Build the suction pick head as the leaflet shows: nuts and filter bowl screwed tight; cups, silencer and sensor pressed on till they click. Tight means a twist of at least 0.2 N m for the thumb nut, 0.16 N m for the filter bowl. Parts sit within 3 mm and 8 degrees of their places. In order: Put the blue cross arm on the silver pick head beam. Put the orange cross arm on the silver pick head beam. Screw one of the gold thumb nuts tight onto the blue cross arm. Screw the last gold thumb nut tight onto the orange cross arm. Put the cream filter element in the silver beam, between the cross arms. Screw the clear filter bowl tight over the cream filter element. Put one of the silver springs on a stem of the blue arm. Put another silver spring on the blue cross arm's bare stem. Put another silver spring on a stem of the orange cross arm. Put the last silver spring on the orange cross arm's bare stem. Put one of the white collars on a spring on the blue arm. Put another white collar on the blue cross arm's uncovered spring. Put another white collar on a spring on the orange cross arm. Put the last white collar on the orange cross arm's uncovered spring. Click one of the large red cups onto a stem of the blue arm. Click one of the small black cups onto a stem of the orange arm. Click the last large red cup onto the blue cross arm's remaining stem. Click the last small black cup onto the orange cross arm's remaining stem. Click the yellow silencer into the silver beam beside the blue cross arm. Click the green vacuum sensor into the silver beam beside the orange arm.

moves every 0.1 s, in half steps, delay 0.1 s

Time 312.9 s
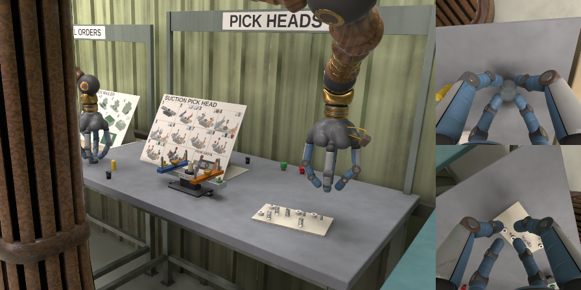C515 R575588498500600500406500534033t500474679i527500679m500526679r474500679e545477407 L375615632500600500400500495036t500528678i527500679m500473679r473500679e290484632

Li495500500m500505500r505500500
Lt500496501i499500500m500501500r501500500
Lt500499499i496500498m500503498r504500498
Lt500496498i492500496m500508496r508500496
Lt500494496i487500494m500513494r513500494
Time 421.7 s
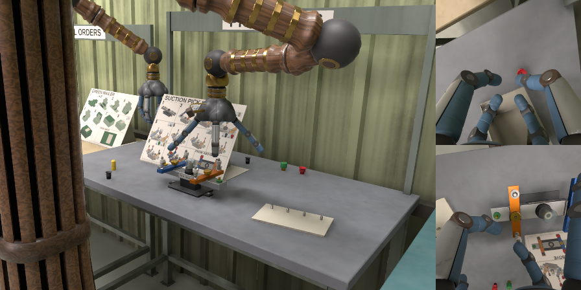C515 R499586554500600500500500600066t500456676i634500668m499541675r363500665e563498474 L427589693500600500530500596042t500531679i531500678m500470679r470500679e346459661

Rt500437504i476500511m501564504r527500514
Rt500459497i487500504
Rt500479495m500523496
hold
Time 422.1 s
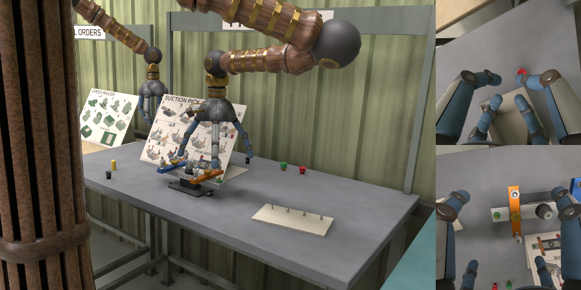C515 R499586554500600500500500600192t500393680i609500680m500604680r389500678e563498474 L427589693500600500530500596042t500531679i531500678m500470679r470500679e346459661

hold
hold
R517500503t500510500i495500500m500494500r506500501
R537498510t500513500i489500500m500489500r512500501e506480495
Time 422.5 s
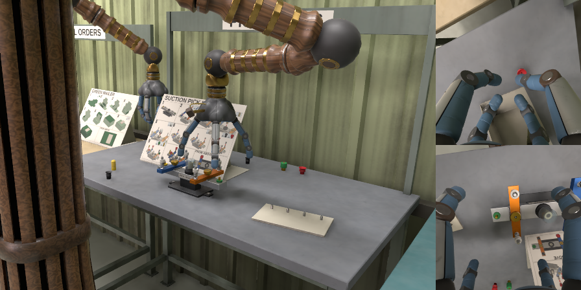C515 R500586554500600500500500600196t500392679i609500679m500609679r391500679e563498473 L427589693500600500530500596042t500531679i531500678m500470679r470500679e346459661

R556498517t500512500i488500500m500489499r512500500e508474492
R570500524t500508499i489500499m500490499r510500499e507478490
R582498531t500505500i489500500m500490500r510500500e506478495
R589498537t500504500i489500500m500488500r511500500e507478501
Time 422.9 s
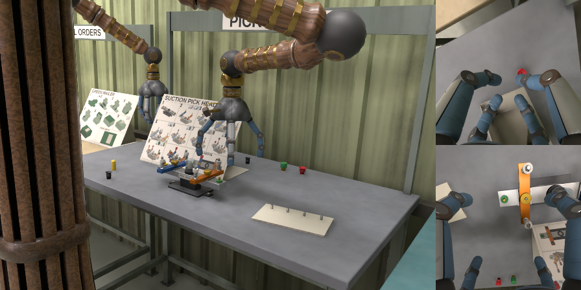C515 R513586559500600500500500600171t500405679i595500679m500596679r404500679e564493472 L427589693500600500530500596042t500531679i531500678m500470679r470500679e346459661

R590498541t500505500i488500500m500488500r512500500e506480508
R591498543t500507500i488500500m500489500r511500500
R589498548t500508500i488500500m500488500r511500500
R586500551t500508500i488500500m500488500r512500500
